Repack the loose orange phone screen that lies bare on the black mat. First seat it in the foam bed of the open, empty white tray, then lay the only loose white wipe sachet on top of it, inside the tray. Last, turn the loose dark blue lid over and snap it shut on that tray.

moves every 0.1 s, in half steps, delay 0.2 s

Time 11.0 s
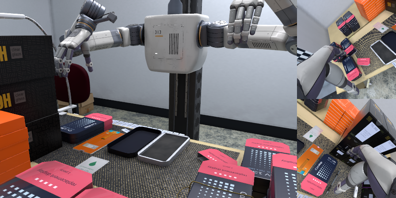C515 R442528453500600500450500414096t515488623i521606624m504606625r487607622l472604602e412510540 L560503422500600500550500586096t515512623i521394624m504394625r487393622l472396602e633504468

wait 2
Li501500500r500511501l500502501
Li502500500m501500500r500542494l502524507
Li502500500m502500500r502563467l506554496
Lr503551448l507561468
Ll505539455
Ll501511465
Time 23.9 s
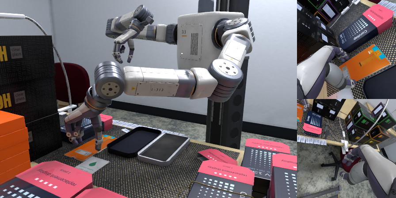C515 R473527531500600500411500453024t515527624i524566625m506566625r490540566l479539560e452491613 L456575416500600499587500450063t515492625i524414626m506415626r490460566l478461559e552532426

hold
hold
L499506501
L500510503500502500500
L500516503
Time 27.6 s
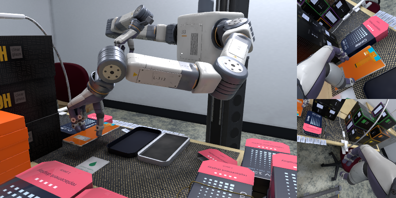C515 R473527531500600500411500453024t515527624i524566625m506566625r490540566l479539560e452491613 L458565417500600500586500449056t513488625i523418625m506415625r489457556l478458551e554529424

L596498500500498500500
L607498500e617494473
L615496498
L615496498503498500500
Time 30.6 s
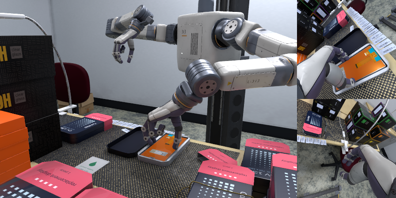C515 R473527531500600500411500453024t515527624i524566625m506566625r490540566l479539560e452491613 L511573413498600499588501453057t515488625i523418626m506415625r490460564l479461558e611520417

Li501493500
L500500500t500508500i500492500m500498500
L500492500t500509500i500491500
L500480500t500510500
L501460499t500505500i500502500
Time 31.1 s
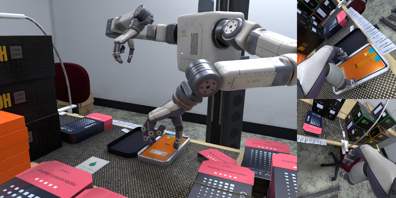C515 R473527531500600500411500453024t515527624i524566625m506566625r490540566l479539560e452491613 L511573413498600499588501453062t516491624i524413625m506415625r490460566l479461560e611520417

L500446500t500497501
L500444500t499495501i500504501
L500456500i500502500
L500474500t500497500
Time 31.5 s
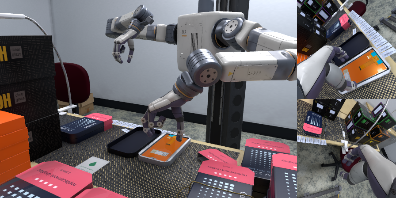C515 R473527531500600500411500453024t515527624i524566625m506566625r490540566l479539560e452491613 L511566413498600499588501453069t515497624i524412625m506414625r490460566l479461560e611517416

Li500501500
hold
hold
hold
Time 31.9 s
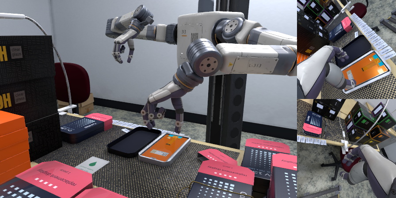C515 R473527531500600500411500453024t515527624i524566625m506566625r490540566l479539560e452491613 L511561413498600499588501453064t515492624i524414625m506413625r490460566l479461560e611516416

Lt500502500i499497500m500505499
Lt500508501i497490501m499522490
Lt500515500i494485500m499536472
Lt500517498i494485498m500535460
Li495491498m502520462
Lm502507477
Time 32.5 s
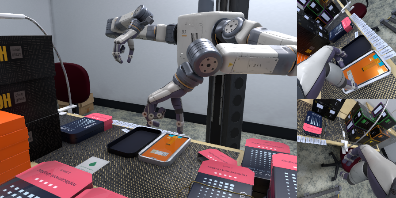C515 R473527531500600500411500453024t515527624i524566625m506566625r490540566l479539560e452491613 L511561413498600499588501453067t515504625i519400626m503444606r490460566l479461560e611516416

Lm500501491
Lm500500497
hold
Lt500496501i499502501
L490500496t500485501i499512501
L479500490t500483498
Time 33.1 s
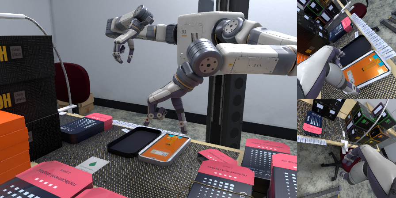C515 R473527531500600500411500453024t515527624i524566625m506566625r490540566l479539560e452491613 L511561413498600499588501453071t515512623i516396624m506456575r490460566l479461560e611516416

L459498482t500486495i500512496
L441498472t500494494i500510490
L421498463t500497495i500506493e404540495
L407500458t500497497i500502498e387534497
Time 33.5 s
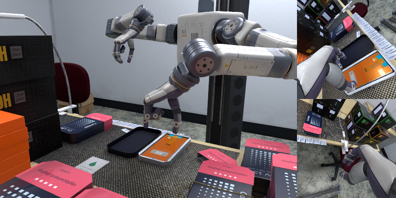C515 R473527531500600500411500454024t515527624i524566625m506566625r490540566l479539560e452491613 L507561411498600499588501453047t515495622i515409625m506456575r490460566l479461560e607519416

L397504454t500490496i501506501m500500498r500500499l500500498e376526503
L395510455500500500500t500498499i500501500m500500499r500500501l500500499
L398520455t500495499i500505498m500500499r500500499l500500499
L399528454500500500500t501492499i501509497m500500497r500500497l500500498
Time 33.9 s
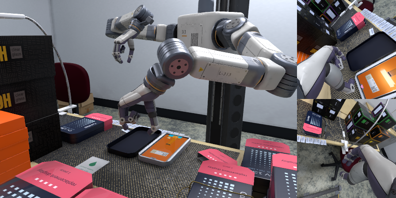C515 R473527531500600500411500454024t515527624i524566625m506566625r490540566l479539560e452491613 L490561404499600500588501453037t515489616i515417619m506456574r490460566l479461560e586527415

L407532455t501488498i502512497r500500497l501500497
L416530462t500506499i500494499m500501500r500500499l501500500
L438526472m500500503r500500502l500500502
L456518479
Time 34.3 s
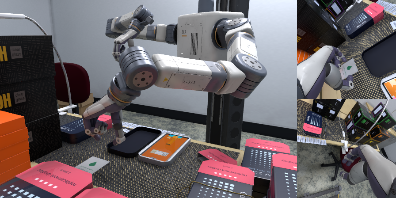C515 R473527531500600500411500454024t515527624i524566625m506566625r490540566l479539560e452491613 L471565395499600501588501453023t516480615i516427616m506456571r490460563l479461557e561527420

L476510487r500500502
Lt499501500l500500501
hold
L500500497500500500500
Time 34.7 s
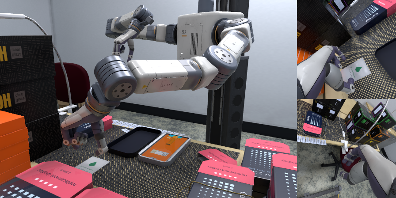C515 R473527531500600500411500454024t515527624i524566625m506566625r490540566l479539560e452491613 L461569391499600501588501453038t515490614i516417616m506456574r490460565l478461559e546522425

hold
L500500500
hold
hold
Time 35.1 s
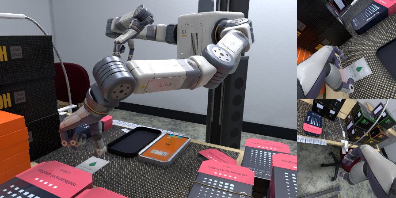C515 R473527531500600500411500453024t515527624i524566625m506566625r490540566l479539560e452491613 L461569390499600500588501453038t515490615i516417616m506456574r490460566l478461559e545521425

hold
L500514500
L500526500
L500540500
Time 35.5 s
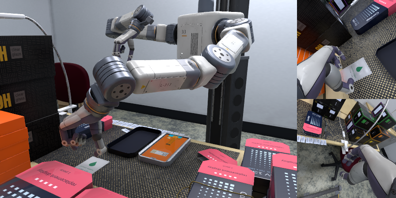C515 R473527531500600500411500453024t515527624i524566625m506566625r490540566l479539560e452491613 L461569390499600500588501453038t515490615i516417616m506456574r490460566l478461559e545522425

L500542500
L500538500
L500528500
L500520500
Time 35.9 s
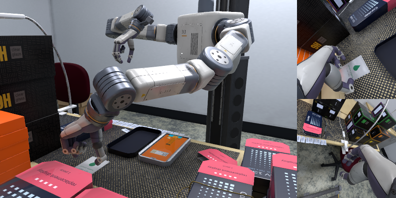C515 R473527531500600500411500454024t515527624i524566625m506566625r490540566l479539560e452491613 L461576390499600500588501453038t515490615i516417616m506456574r490460566l478461559e544523427

L500516500
L501514499
Lt501501501
Li499500500
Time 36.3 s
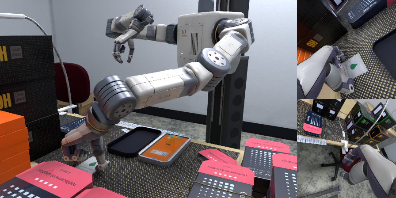C515 R473527531500600500411500453024t515527624i524566625m506566625r490540566l479539560e452491613 L461579390499600500588501453038t514490614i516416616m506456574r490460566l478461559e543524428

Lt501499498i500502497
Lt501497500i500503500
L500514500t501493499i501506499m500500497r500500497l501500498
L499514501t500493499i500506499
L499516501m500500497r500500497l501499497
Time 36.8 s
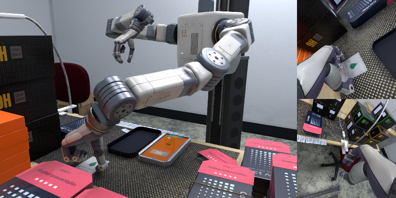C515 R473527531500600500411500453024t515527624i524566625m506566625r490540566l479539560e452491613 L461579390499600500588501453037t515489613i515418614m506456574r490460566l478461559e542524428

L500518500m500500497r500500497l501500497
L500518500m500500497r500500497l501500498
Lm500500497r500500497l500500498
L500516500t501494499i501503499m500500497r500500497l500500498
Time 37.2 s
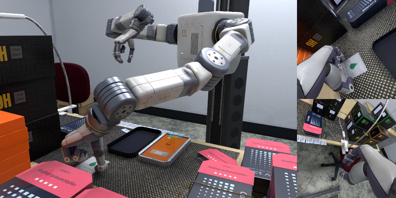C515 R473527531500600500411500453024t515527624i524566625m506566625r490540566l479539560e452491613 L461580390499600500588501453033t515487611i515421613m506456570r490460562l479461556e542524428

L500510500m500500497l500500498
L500504500m500500497r500499497l500499498
L500496500501500499500
L500488500m500499498l500499499
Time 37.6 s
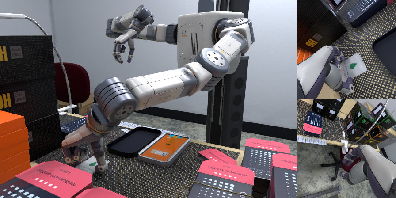C515 R473527531500600500411500453024t515527624i524566625m506566625r490540566l479539560e452491613 L461580390499600500588501453034t515488611i516421612m506456566r491460559l479461553e542524428

L500478500
L500470500t500495499i500505499m500499498r499499499l500499499
L500460500
L500450500
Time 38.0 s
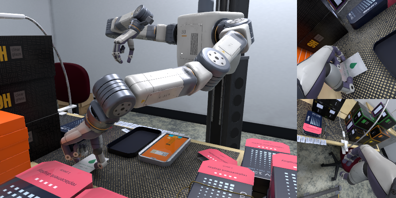C515 R473527531500600500411500454024t515527624i524566625m506566625r490540566l479539560e452491613 L461577390499600500588501453034t515487611i516420613m506455563r491459557l479459552e543524428

L500452500r500498499
L503464500
L500482500
L500494500
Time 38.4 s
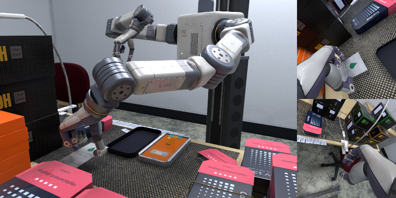C515 R473527531500600500411500453024t515527624i524566625m506566625r490540566l479539560e452491613 L461569390499600500588501453034t515487611i515420613m506455562r490457556l478459551e545522426

hold
hold
L500500500
L506500503
L518500510e537514483
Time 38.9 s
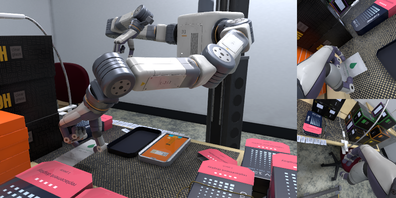C515 R473527531500600500411500453024t515527624i524566625m506566625r490540566l479539560e452491613 L461567390499600500588501453034t515487611i515420613m506455562r490457556l478459551e545521425

L540500520e571528472
L562500531e602536466
L581500541
L598500549500502500500
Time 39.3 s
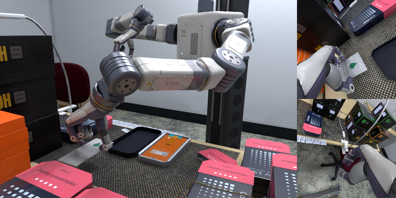C515 R473527531500600500411500453024t515527624i524566625m506566625r490540566l479539560e452491613 L466567393499600500588501453034t515487611i515420613m506455562r490457556l478459551e551524423

L606498555
L609498558
L608498556
L608498556501502499500
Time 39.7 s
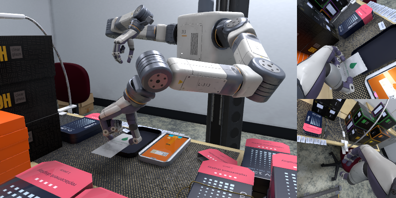C515 R473527531500600500411500453024t515527624i524566625m506566625r490540566l479539560e452491613 L484567402499600499588500452034t515487611i515420613m506455562r490457556l478459551e576530417

L602498553e619452497
L592498549e607436500
L575500538e582440503
L555500527t499495499
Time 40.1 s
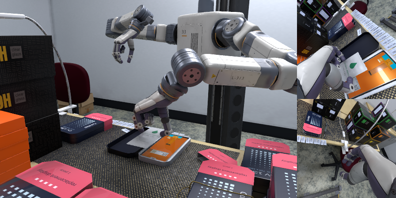C515 R473527531500600500411500453024t515527624i524566625m506566625r490540566l479539560e452492613 L506567414500600499588500452034t515487611i515420613m506455562r490457556l478459551e606522416

L533500515
L514500508
L503500503
hold
